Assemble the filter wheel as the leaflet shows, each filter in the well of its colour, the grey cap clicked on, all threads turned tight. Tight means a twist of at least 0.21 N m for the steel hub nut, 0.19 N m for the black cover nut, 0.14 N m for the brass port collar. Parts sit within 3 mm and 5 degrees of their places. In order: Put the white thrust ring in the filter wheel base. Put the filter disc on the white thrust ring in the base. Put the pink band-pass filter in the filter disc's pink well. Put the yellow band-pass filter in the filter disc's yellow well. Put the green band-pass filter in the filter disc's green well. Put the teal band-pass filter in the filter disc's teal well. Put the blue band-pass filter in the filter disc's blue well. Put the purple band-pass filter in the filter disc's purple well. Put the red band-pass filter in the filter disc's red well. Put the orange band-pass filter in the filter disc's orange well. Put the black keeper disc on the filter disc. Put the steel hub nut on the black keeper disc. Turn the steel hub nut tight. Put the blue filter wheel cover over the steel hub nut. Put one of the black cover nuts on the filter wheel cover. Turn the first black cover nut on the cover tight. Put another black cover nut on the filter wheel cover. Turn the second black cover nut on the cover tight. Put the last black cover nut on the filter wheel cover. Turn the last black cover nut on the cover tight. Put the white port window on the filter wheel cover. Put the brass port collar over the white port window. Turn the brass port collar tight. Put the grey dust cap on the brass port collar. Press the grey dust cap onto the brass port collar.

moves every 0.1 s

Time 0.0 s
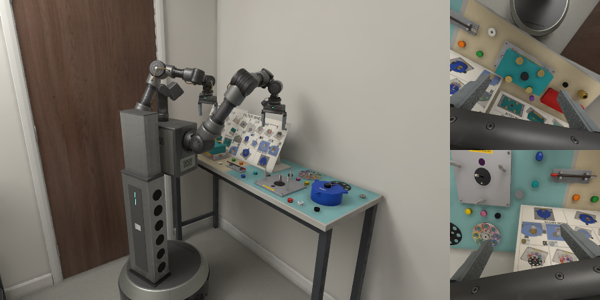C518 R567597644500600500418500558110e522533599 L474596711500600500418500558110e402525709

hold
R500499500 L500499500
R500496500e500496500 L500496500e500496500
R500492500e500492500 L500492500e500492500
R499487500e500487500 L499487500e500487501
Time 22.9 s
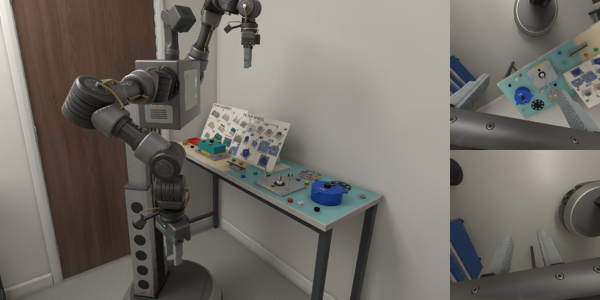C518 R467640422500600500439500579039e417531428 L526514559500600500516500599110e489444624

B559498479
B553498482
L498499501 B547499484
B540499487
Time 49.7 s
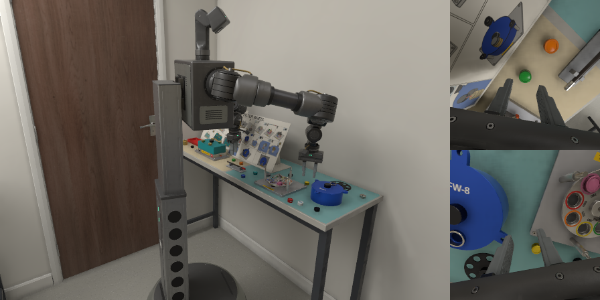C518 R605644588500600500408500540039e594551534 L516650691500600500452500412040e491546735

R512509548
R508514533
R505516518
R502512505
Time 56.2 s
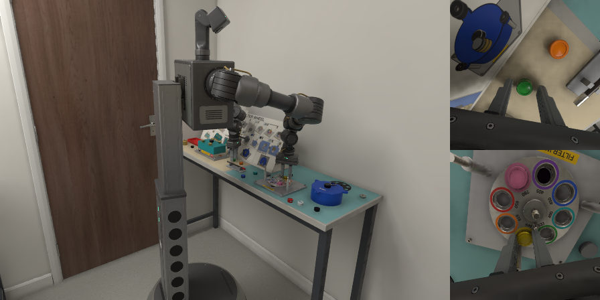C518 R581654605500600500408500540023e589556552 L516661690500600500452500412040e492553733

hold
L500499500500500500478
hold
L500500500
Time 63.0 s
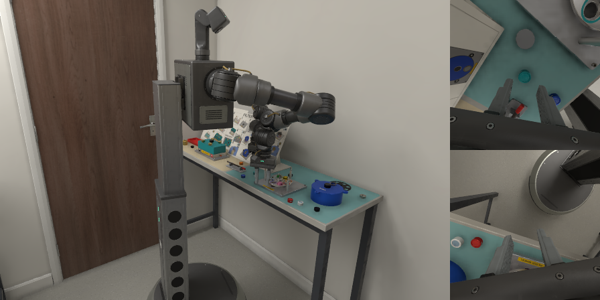C518 R544643560500600500406500534039e594551533 L545650637500600499452499412040e539553692

hold
hold
L499501500
L500507501501500500500
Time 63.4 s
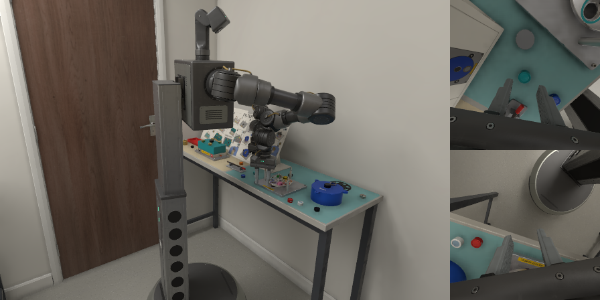C518 R544643560500600500406500534039e594551533 L545650637500600500452500412040e539553691

L500514501
L500520500
L500523500
L500521500
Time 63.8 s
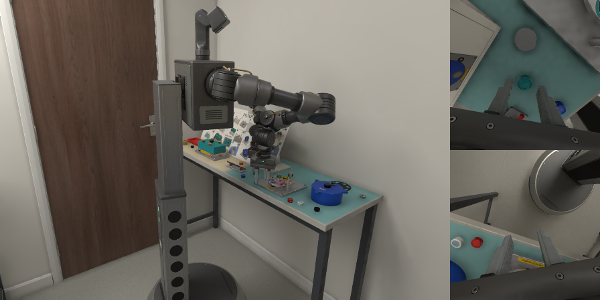C518 R544643560500600500406500534039e594551533 L545658637500600500452500412040e538558690

L500516500
L499509500
hold
hold
L500500500500500500478
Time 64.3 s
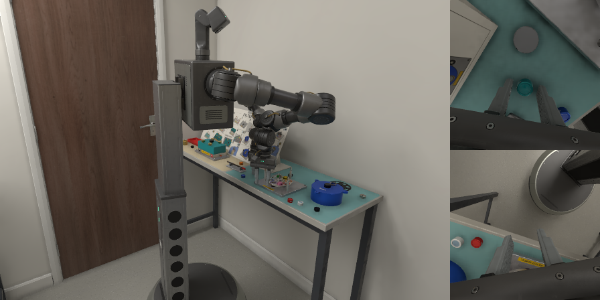C518 R544643560500600500406500534039e594551533 L545661637500600500452500412040e537562690

hold
hold
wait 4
L500500500500500500490
hold
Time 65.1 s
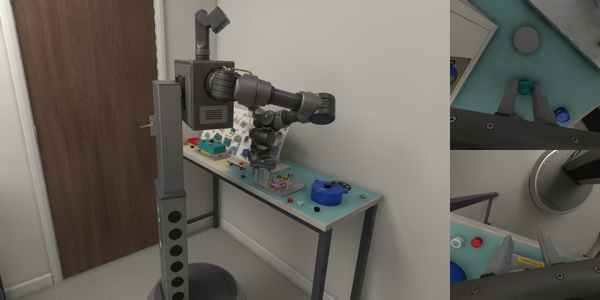C518 R544643560500600500406500534039e594551533 L545661637500600500452500412024e537562690

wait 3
L500490500
L500479499500499500500
L503465496
L505458492500498500500e512468496
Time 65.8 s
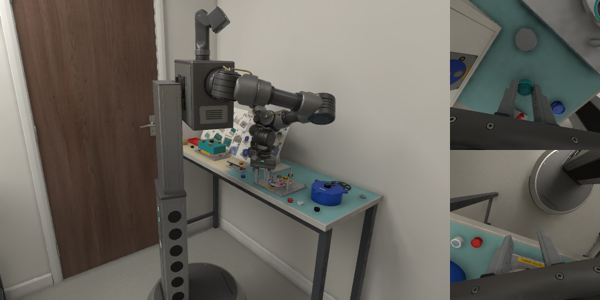C518 R544643560500600500406500534039e594551533 L545654637500600500453500412024e539557690

L510462484500498500500
L515472477
L521480467500498501500e519479465
L526483460500498500500e520477458
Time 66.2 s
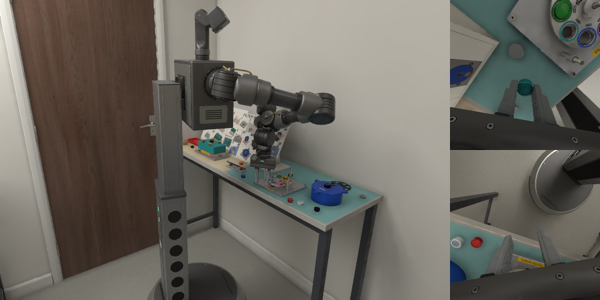C518 R544643560500600500406500534039e594551533 L550642629500600500455500411024e545547683

L528485457500497500500e518481454
L527487458e513489457
L523492464500498500500e509495463
L518500472e506499469
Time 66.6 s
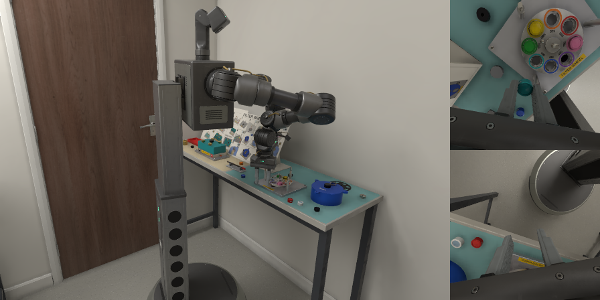C518 R544643560500600500406500534039e594551533 L561637613499600500458500409024e551541666

L512517482500498499500e502512477
L508531489e499523482
L504534495500498500500e496529490
L501527498e495525497
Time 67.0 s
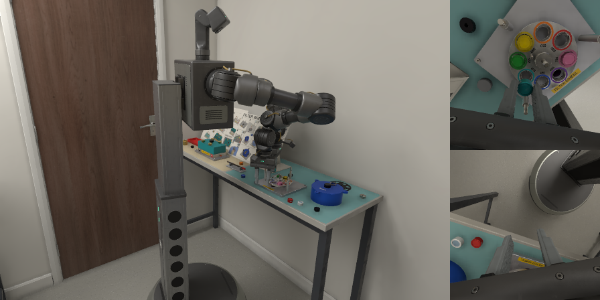C518 R544643560500600500406500534039e594551533 L565646607499600501460500408024e551548658

L500515500
hold
hold
hold
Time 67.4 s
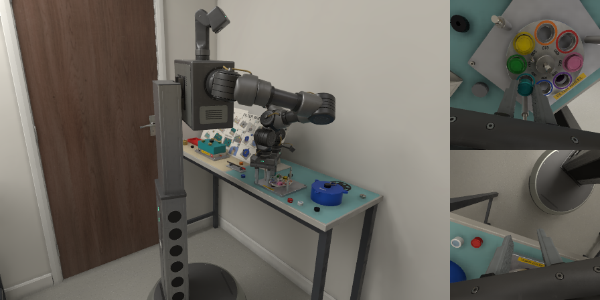C518 R544643560500600500406500534039e594551533 L565650607500600501460500408024e550552658

L500506500
L500512499
L499514499
L500510499
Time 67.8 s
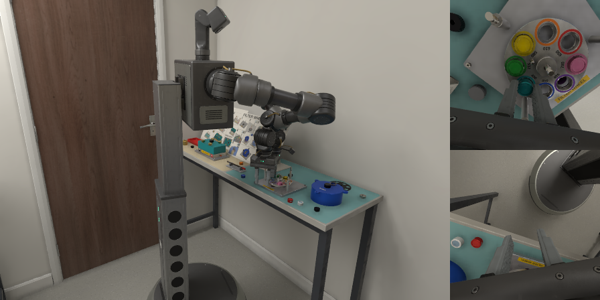C518 R544643560500600500406500534039e594551533 L565654607499600501460500408024e550555657

L500505500
hold
hold
hold
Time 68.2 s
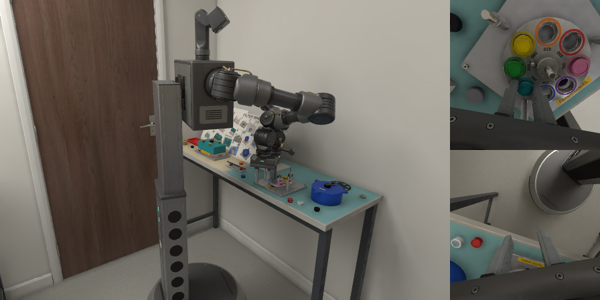C518 R544643560500600500406500534039e594551533 L565655607500600500460500408024e549555657

L500501500500500500510
L500501500500500500505
hold
hold
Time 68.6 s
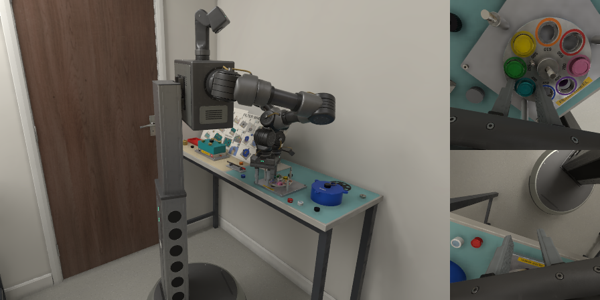C518 R544643560500600500406500534039e594551533 L565655607500600500460500408033e549556657

hold
hold
L499496500
L499486500
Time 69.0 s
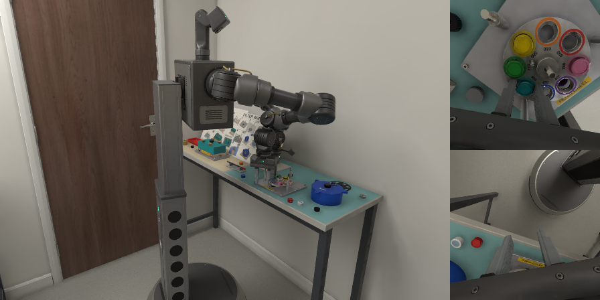C518 R544643560500600500406500534039e594551533 L565654607500600500460500408029e549555657

R499500503 L499473502
R497501511 L497459507
R494502522 L493453516500500500510
R491503536500499500500 L487458527e501461532
